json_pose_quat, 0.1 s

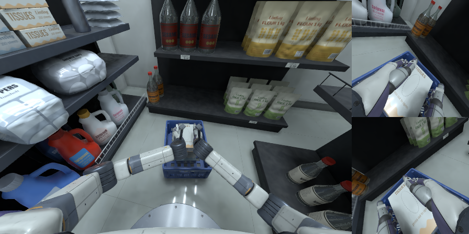R 585 -75 269, 57 64 -51, 58 -76 -30, 30, tips 69 87 87, 32 128 112, 6 138 116, -21 129 111, -46 109 97. L 586 -64 268, 56 -65 -51, -59 -75 30, 30, tips 68 -88 86, 32 -128 110, 6 -138 116, -21 -130 111, -46 -109 97. Base. Head 0 45. Camera 131 0 874, 71 0 -71, 0 -100 0
{"right": {"position": [0.585, -0.075, 0.269], "rotation": [0.279, -0.844, -0.210, -0.407], "gripper": 0.030, "thumb": [0.069, 0.087, 0.087], "index": [0.032, 0.128, 0.112], "middle": [0.006, 0.138, 0.116], "ring": [-0.021, 0.129, 0.111], "little": [-0.046, 0.109, 0.097]}, "left": {"position": [0.586, -0.064, 0.268], "rotation": [0.281, 0.843, -0.218, 0.405], "gripper": 0.030, "thumb": [0.068, -0.088, 0.086], "index": [0.032, -0.128, 0.110], "middle": [0.006, -0.138, 0.116], "ring": [-0.021, -0.130, 0.111], "little": [-0.046, -0.109, 0.097]}, "base": [0.000, 0.000, 0.000], "head": [0.000, 0.785]}

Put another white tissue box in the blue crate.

{"right": {"position": [0.584, -0.066, 0.240], "rotation": [0.292, -0.838, -0.205, -0.413], "thumb": [0.069, 0.088, 0.086], "index": [0.033, 0.131, 0.109], "middle": [0.006, 0.138, 0.117], "ring": [-0.021, 0.128, 0.112], "little": [-0.042, 0.096, 0.104]}, "left": {"position": [0.584, -0.071, 0.239], "rotation": [0.293, 0.836, -0.210, 0.414], "thumb": [0.067, -0.088, 0.086], "index": [0.032, -0.129, 0.110], "middle": [0.006, -0.137, 0.117], "ring": [-0.020, -0.129, 0.112], "little": [-0.042, -0.095, 0.104]}, "head": [0.002, 0.786]}
